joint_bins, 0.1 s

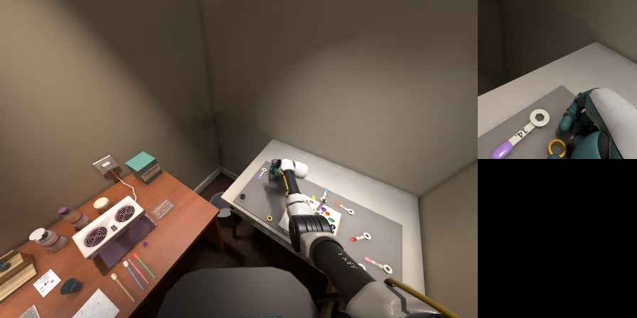R joints 37 3 48 24 -45 6, 648 -193 806, 7 42 -90, 99 -16 0, 17, tips 17 25 106, 17 69 107, 7 44 75, -10 40 66, -21 39 60. Torso joints 411. Base. Camera 77 -5 1516, 70 -1 -72, -2 -100 0

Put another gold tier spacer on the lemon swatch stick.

129 127 123 125 132 129 44 128 128 128 128 128 128 128 128 128 128 128 128 128 128 128 128 128 128 128
